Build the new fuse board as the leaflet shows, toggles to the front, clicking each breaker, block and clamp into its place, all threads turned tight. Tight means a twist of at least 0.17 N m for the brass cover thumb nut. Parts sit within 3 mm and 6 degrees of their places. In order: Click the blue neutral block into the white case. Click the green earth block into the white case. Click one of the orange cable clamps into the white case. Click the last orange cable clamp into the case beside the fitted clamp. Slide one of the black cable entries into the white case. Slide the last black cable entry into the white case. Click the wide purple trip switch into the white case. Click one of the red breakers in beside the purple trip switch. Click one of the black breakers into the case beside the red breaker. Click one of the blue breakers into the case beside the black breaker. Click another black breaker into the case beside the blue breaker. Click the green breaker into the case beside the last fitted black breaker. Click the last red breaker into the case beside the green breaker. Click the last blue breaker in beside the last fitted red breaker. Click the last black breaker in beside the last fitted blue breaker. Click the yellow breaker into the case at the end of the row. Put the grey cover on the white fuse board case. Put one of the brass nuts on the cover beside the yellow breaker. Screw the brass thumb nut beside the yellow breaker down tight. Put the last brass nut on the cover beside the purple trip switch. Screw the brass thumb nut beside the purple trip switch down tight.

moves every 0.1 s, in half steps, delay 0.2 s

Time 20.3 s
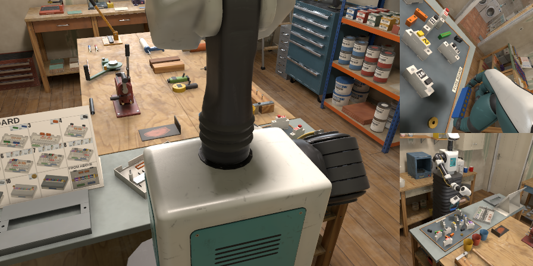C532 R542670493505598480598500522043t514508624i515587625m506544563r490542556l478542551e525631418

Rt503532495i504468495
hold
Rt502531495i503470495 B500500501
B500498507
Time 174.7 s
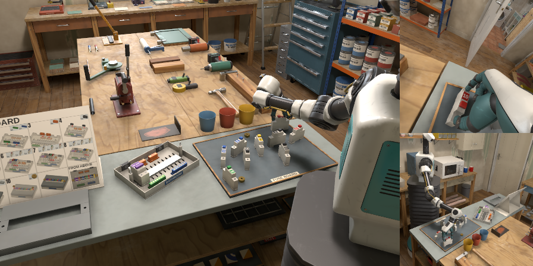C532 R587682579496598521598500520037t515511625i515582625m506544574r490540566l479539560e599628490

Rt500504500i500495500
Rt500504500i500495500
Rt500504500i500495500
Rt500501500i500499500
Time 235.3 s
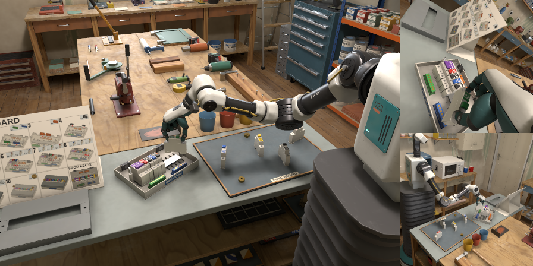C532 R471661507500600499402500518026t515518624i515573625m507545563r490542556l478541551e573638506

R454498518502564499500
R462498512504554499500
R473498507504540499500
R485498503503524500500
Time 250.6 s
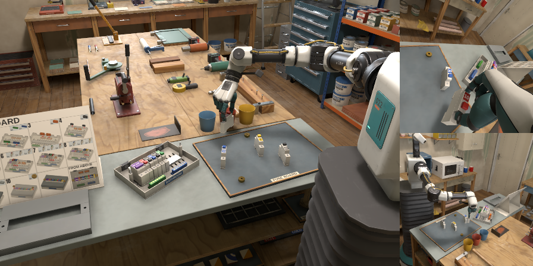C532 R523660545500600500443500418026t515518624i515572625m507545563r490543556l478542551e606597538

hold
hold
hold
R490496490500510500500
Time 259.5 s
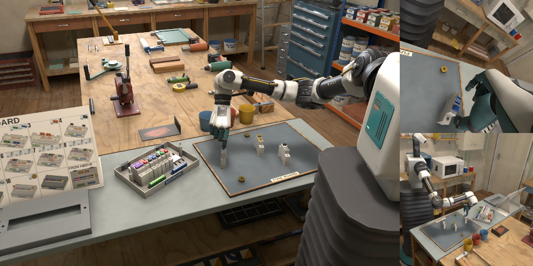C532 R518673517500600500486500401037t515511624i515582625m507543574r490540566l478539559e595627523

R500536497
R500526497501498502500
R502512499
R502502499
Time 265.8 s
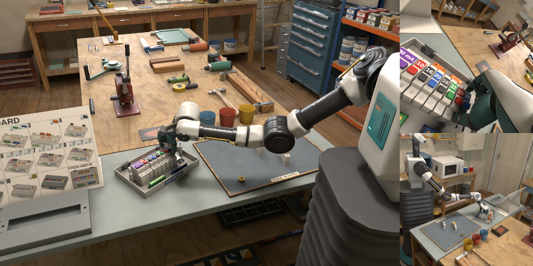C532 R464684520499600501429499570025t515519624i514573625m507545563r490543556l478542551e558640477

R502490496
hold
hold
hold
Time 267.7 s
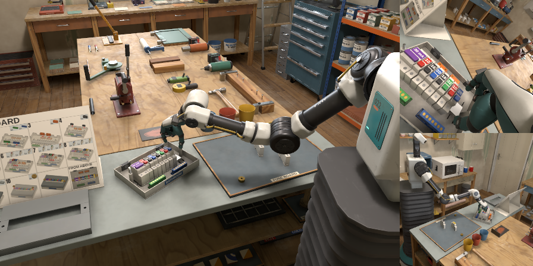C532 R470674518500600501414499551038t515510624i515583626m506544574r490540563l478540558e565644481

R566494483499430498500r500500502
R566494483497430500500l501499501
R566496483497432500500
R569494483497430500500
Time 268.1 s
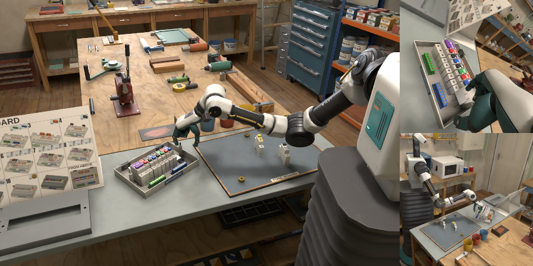C532 R483673515500600501400500507037t515511624i515583626m506544574r490540566l479540559e581647495

R569494483497430500500
R567494484499432498500
R563496485499436498500
R557496484497440500500
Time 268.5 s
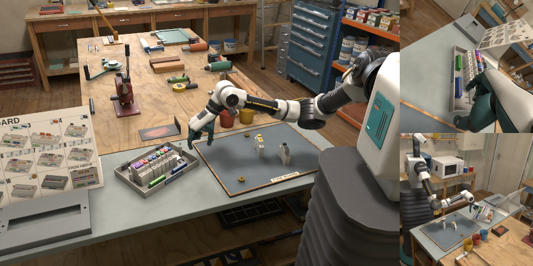C532 R497673512500600501408500461037t515511624i515583626m506544574r490540566l479539560e595640511

R545496488497454500500
R531496492497468500500
R517496496500484500500
R506496498500494500500
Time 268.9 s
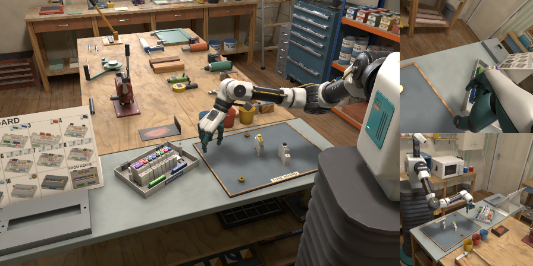C532 R507672510499600500428500431037t515511624i515583626m506544574r490540566l479539560e602631521

hold
hold
hold
hold
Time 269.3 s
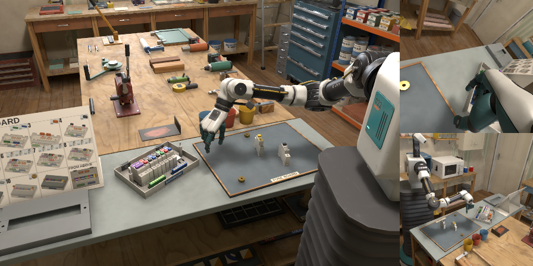C532 R508672509499600500432500427037t515511624i515583626m506544574r490540566l479539560e602629523

hold
R499500498
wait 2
R500496497
hold
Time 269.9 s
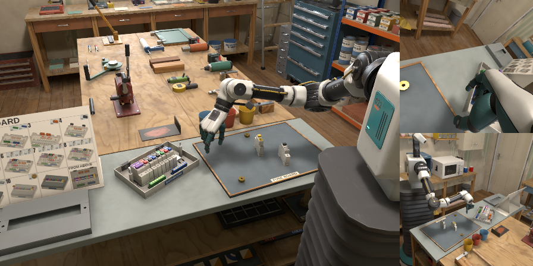C532 R508673509499600500432500427037t515511624i515583626m506544574r490540566l479539560e602630522

hold
B497499497
B489496488
B478491477
B469488467
B463486461
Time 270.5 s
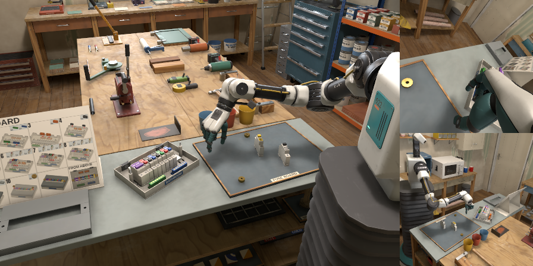C532 R512673513500600500430500429037t515511624i515583626m506544574r490540566l479539560e606630523

B463486461
B467488465
B476491474
B487495486
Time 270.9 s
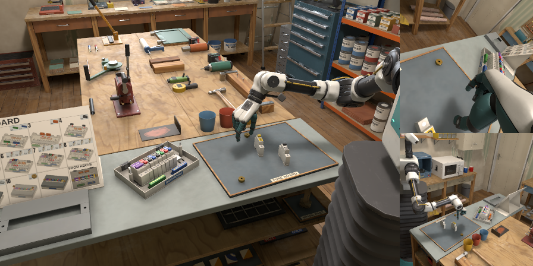C532 R543672529499600500422499437037t515511624i515583626m506544574r490540566l479539560e634629529

hold
hold
hold
hold
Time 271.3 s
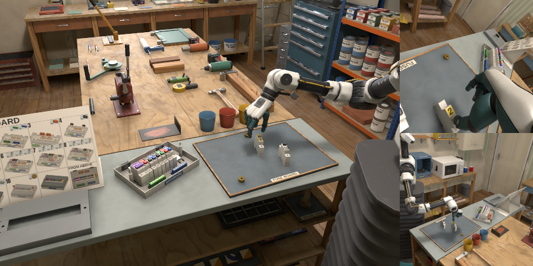C532 R551672532499600500420499440037t515511624i515583626m506544574r490540566l479539560e645631528

hold
hold
hold
hold
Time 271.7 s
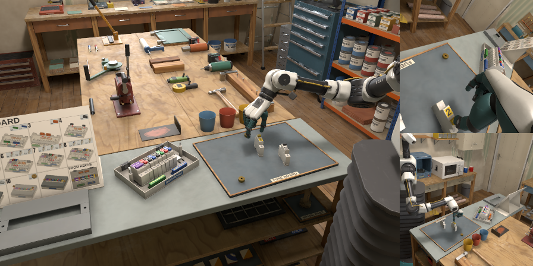C532 R550673533499600500420500440037t515511624i515583626m506544574r490540566l479539560e645630529

hold
hold
R500498497500498500500
R511496495500490500500
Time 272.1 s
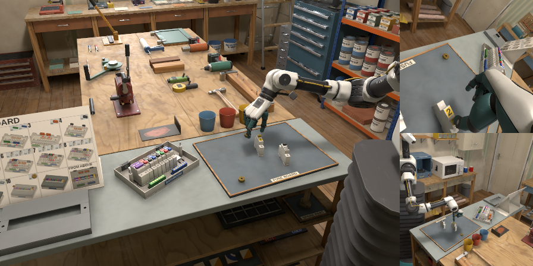C532 R550673532499600500420500440037t515511624i515583626m506544574r490540566l479539560e645630529

R522496489500478500500
R537496483500460500500
R548498478500446500500
R558498474500438500500
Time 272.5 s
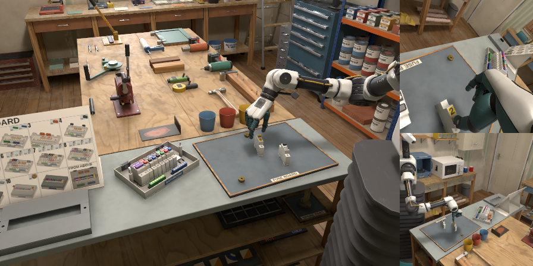C532 R553673531499600500426500432037t515511624i515583626m506544574r490540566l479539560e646628530

R561496472500434500500
R562496471499432498500
R562496473500432497500
R560498474500434497500
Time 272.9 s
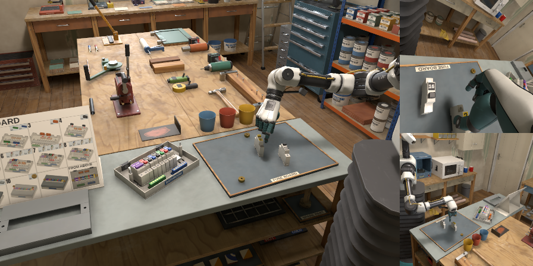C532 R564672527499600500461500408037t515511624i515583626m506544574r490540566l479539560e649624533

R554498476499438498500
R542498480499454498500
R528496485499468498500
R514496492502484499500
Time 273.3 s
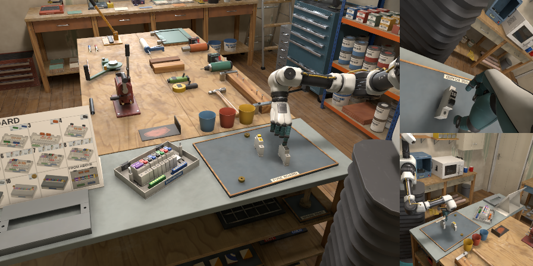C532 R576673522499600500503500400037t515511624i515583626m506544574r490540566l479539560e649624533

R505498497
R500498497
R500498497499500498500
hold
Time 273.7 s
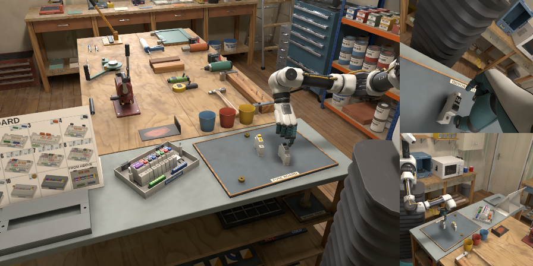C532 R578672521499600500513500401037t515511624i515583626m506544574r490540566l479539560e650624533

hold
R498508497
R498522497
R499534496
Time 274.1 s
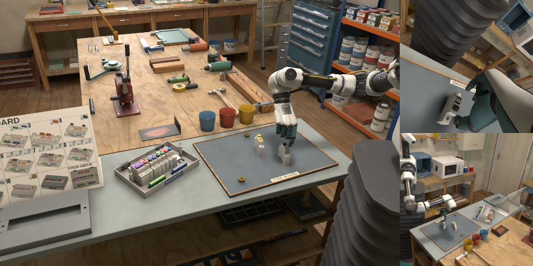C532 R579673521500600500513500401037t515511624i515583626m506544574r490540566l479539560e649624533

R500540497
R500534497
R499526498
R499512498
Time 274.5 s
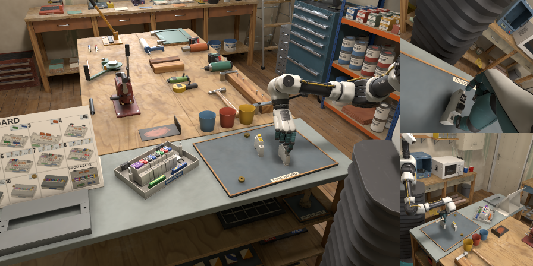C532 R578680521500600499513499401037t515511624i515583626m506544574r490540566l479539560e649630529

hold
hold
Rt500504500i500496500
hold
Rt500504500i500496500
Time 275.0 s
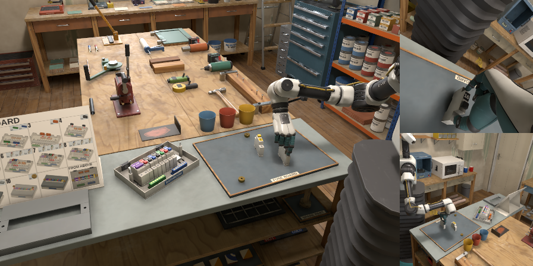C532 R578683521500600500513500401037t515511624i515583626m506544574r490540566l479539560e648633527

Rt500504500i500495500
Rt500504500i500495500
Rt500504500i500494500
Rt500499500i500494500
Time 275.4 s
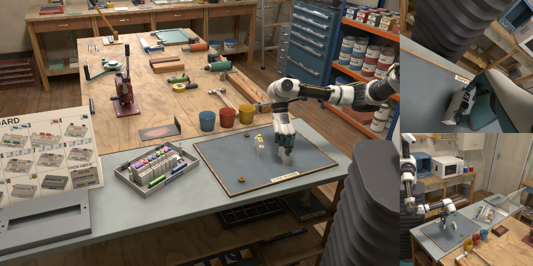C532 R578683521500600500513500401029t515517624i515577626m506544574r490540566l479539560e648633527

Rt501503499i501495499
Rt501511498i502489497m500500498r500500498l500500498
Rt501520496i502484496m500500497r500500497
R500496497t501520496i502483496m500500497r500500497l501500497
R500482497t501520496i502482496m500500497r500500497
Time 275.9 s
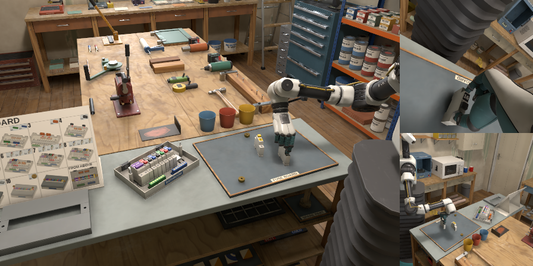C532 R578683521500600500513500401026t515517624i515573625m506544573r490540565l479539559e648633527

R499466498m500500497r500500497l501501497
R499444498m500500497r500500497
R500426497m500500497r500500497l500500498
R500418497m500500497r500501497l500500498
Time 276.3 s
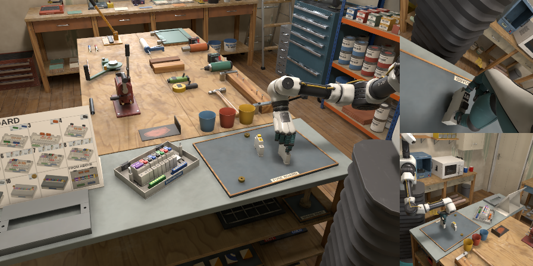C532 R578680521500600500513500401025t515518624i515573625m507544569r490540561l479539556e648631528

R499422498
R499438498m500500497r500501498l500501498
R499456498
R500476497
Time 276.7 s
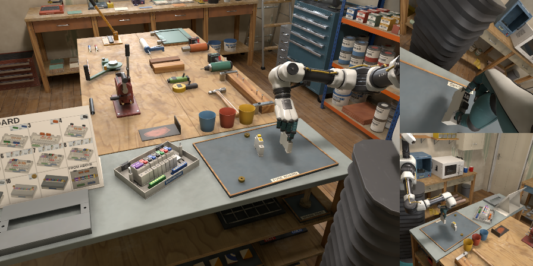C532 R578665521500600500513500401025t515518624i515573625m507544566r490541558l479540553e650619536

Rt502519497m500501499r499501499l500501499
hold
hold
Rt502519496r500502499
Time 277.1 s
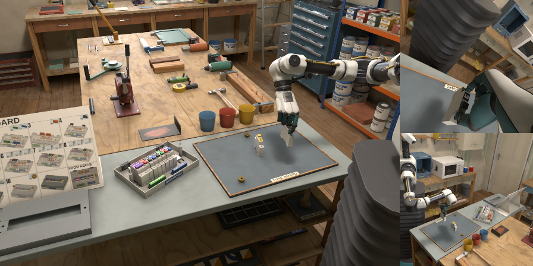C532 R578660521500600500513500401025t515518624i515573625m507544563r490541557l479541552e650613539

B503502500
B512506500
R495496496 B523513500
B532518499
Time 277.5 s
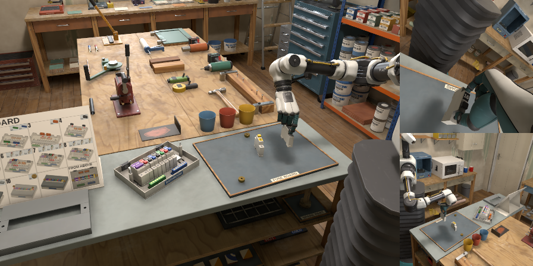C532 R578660521500600500513500401025t515519624i515573625m507545563r490543556l478541551e649613538

B537520499
B536520500
B529517500
B518510500
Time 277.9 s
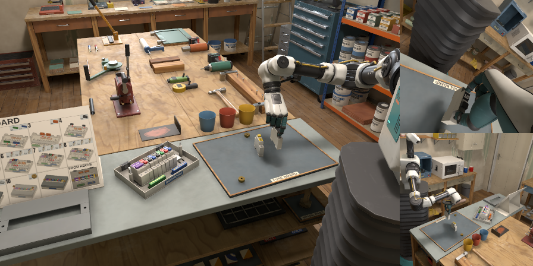C532 R564660516500600500513500401025t515519624i515573625m507545563r490543556l478541551e635615534

hold
hold
hold
hold
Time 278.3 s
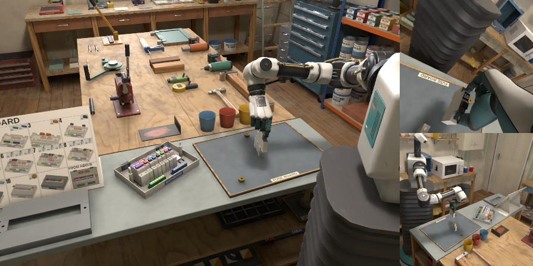C532 R553660513501600500513500401025t515519624i515573625m507545563r490543556l478541551e627612532

hold
hold
hold
hold
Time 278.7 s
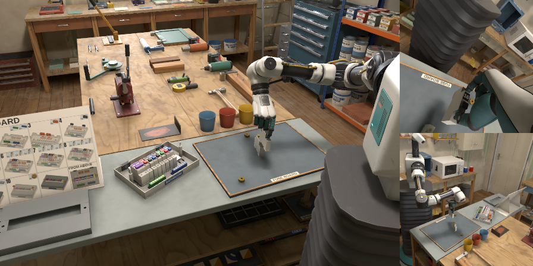C532 R556660514500600500513500401025t515519624i515573625m507545563r490543556l478541551e627614531

hold
hold
hold
R486496498500510500500
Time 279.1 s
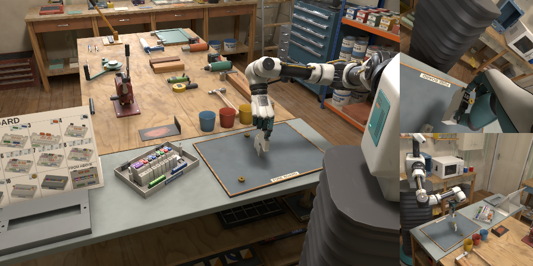C532 R555660514500600500513500401025t515519624i515573625m507545563r490543556l478541551e626614531

R468498500500524500500
R448498503500540500500
R435498505500552500500
R423498505500562500500
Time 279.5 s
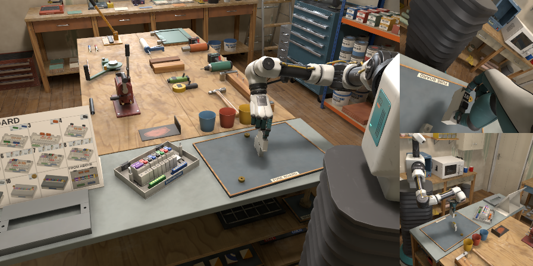C532 R553660514500600500506500400025t515519624i515573625m507545563r490543556l478541551e626615531

R417498507501568502500
R416498506501570502500
R416498506501568502500
R416498506501568502500
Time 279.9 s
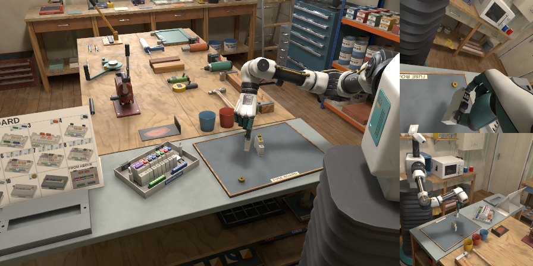C532 R538660516501600499467499406025t515519624i515573625m507545563r490543556l478541551e620623527

R414498507501568502500
R416498506501570502500
R417496507503570500500
R417496507503570500500
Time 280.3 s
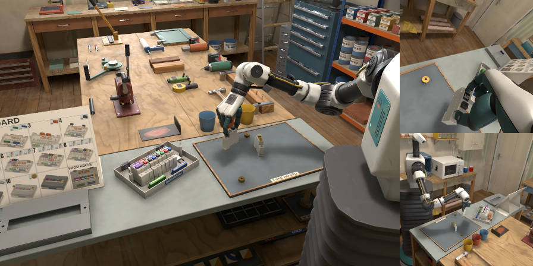C532 R522661517500600499428499431025t515519624i515573625m507545563r490543556l478541551e612633519

R417498507503568500500
R419498506503568500500
R419498506503570500500
R419496506503568500500
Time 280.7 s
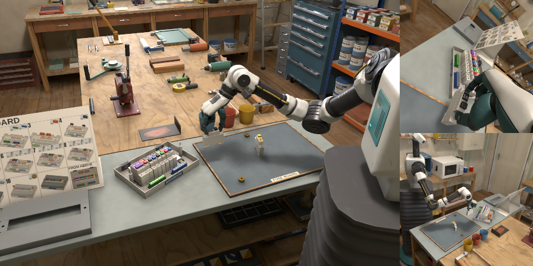C532 R505661519500600499404500471025t515519624i515573625m507545563r490543556l478541551e597642505

R419496506503568500500
R417496507504570502500
R419498506503570500500
R423496505503566500500
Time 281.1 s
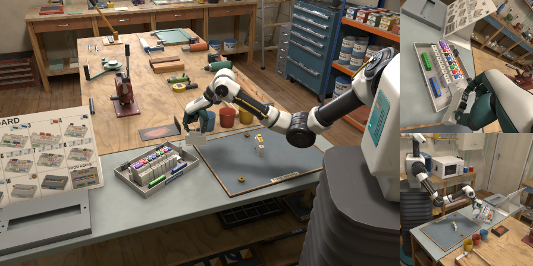C532 R489661521500600498402501518025t515519624i515573625m507545563r490543556l478541551e579644489

R430496505504558499500
R446496504506544501500
R464494501503532500500
R483494500503518500500
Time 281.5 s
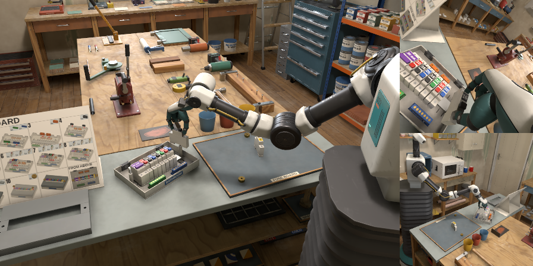C532 R473662523500600499419501559025t515519624i515573625m507545563r490543556l478541551e563636477

hold
hold
hold
hold
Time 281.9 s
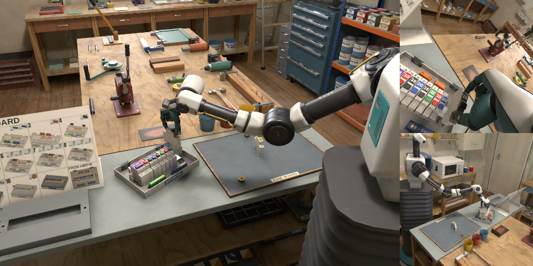C532 R468662523500600500429500570025t515519624i515573625m507545563r490543556l478541551e557631475

hold
hold
R503496498
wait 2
R503494498
hold
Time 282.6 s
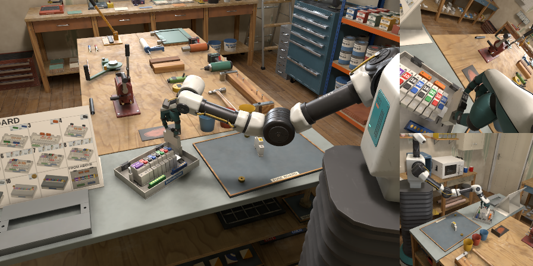C532 R468662523500600500428500570025t515519624i515573625m507545563r490543556l478541551e557631475

hold
R502516499498498501500
R501538502500496503500t503519496
R501562502
R500568500
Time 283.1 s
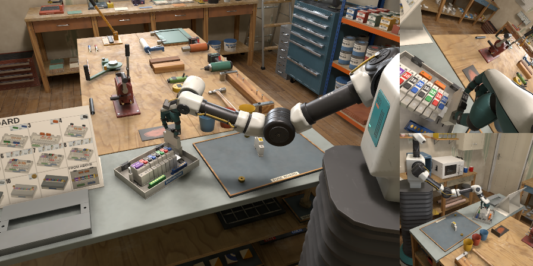C532 R468664523500600500428500569025t515519624i515573625m507545563r490543556l478541551e558631475

R499562496
R501548494
R501534494
R502528496
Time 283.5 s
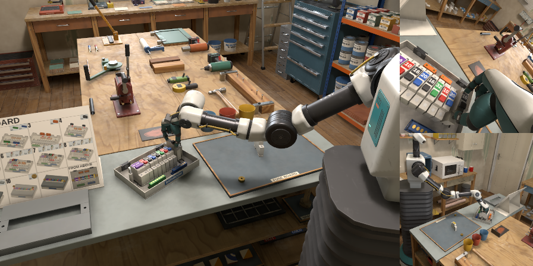C532 R467677524499600500427499569025t517519624i515573625m507545563r490543556l478541551e559633475

R500522497
R503526498
R503534498
R506538498t500518496
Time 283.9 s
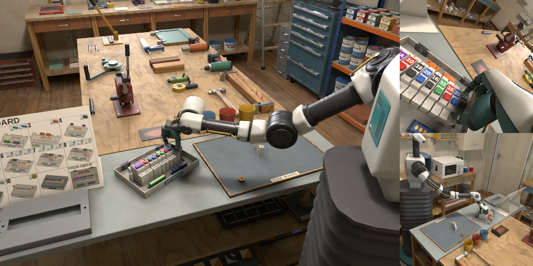C532 R467681523498600500427498569025t517519624i515573625m507545563r490543556l478541551e559633474

R505532497
hold
hold
R503512498
R503504498
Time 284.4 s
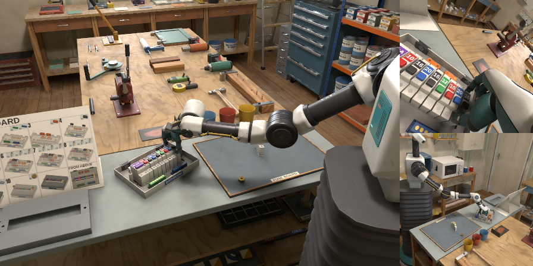C532 R467684524498600500427498569026t516518624i515572625m507545563r490543556l478541551e559633475

R503496498
R502490496
R502490496
R502490496
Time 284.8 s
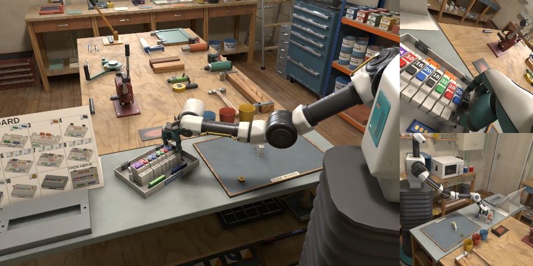C532 R467684524499600500427499569026t516518624i515572625m507545563r490543556l478541551e559633475

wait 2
Rt500509499i501491498
R502494499t500499500i500499500
Rt500498500i500502500
R503496498t500496500i500504500
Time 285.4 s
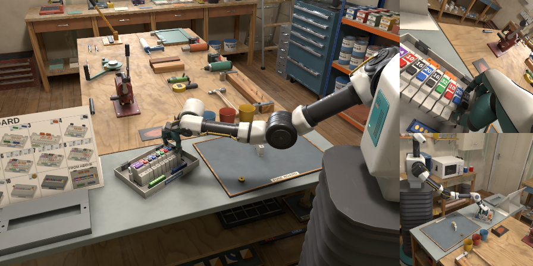C532 R467683524499600500427499569027t516517624i515573625m507545563r490543556l478541551e560634474

Rt500494500i500509500m500499503r500499502l500499502
R503496498t499495500m500499506r500496504l501497503
R502484499t499498500m500500506r500499505l501498505
R503468498500498500500m500500506r500499503
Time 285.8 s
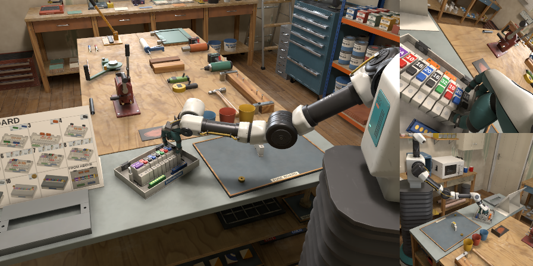C532 R467683524499600500427499569035t516512624i515580625m507544565r490542557l478541552e560634474

R517452500500488500500m500500505r500501504l500500502
R537448503500474500500m500500504r500501503l500500502
R560462509499456498500r500500503
R576480510499442498500l500500502
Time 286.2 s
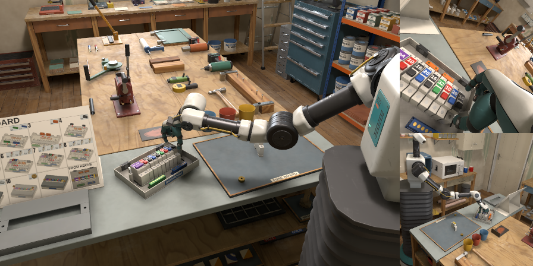C532 R469677524499600500424499565037t515511624i515582625m507544572r490541562l479539556e561635475

R586494510500434500500
R586496510500432500500r500499501l500500502
R585496509499432498500r500499501
R585494509499432498500r500499501
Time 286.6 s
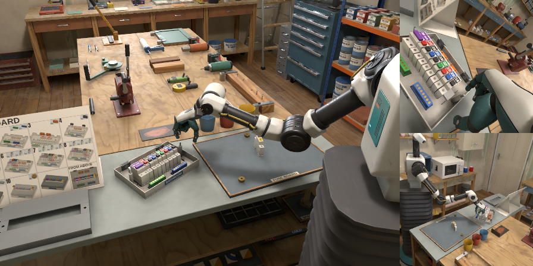C532 R484674526499600500405499531037t515511624i515582625m507544574r490541564l478539559e575643484

R585494509499432498500r500500501
R586494510500432500500
R586494510497432500500
R584496512497434500500
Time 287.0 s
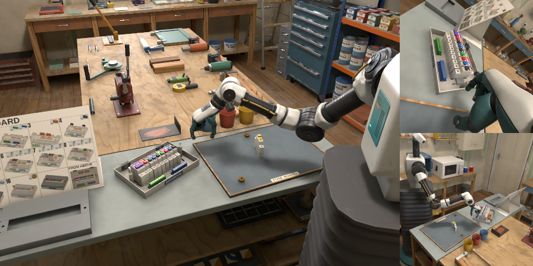C532 R500673528500600500401500486037t515511624i515582625m507544574r490540566l478539560e592644499

R584496512497432500500
R584496512499434498500
R585494513499434498500
R585494513499434498500
